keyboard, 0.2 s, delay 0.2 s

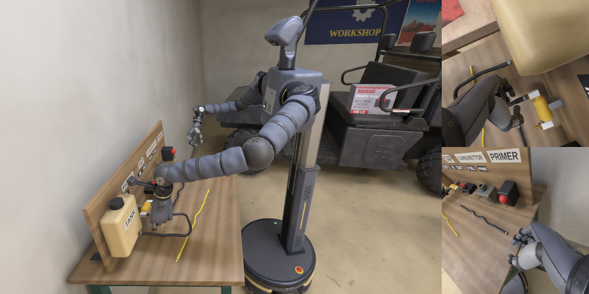R -152 549 1181, 46 64 -61, -88 42 -21, 21, tips 15 29 124, 21 65 125, 4 65 125, -12 65 122, -27 68 110. L -265 594 625, -29 73 61, -1 -64 77, 11, tips 17 -29 107, 18 -65 107, 6 -44 74, -10 -40 66, -21 -39 60. Base. Camera 655, -1 44 90, 100 2 0

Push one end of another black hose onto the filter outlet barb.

R> x1 L> d6 r13 w2 k1 e2
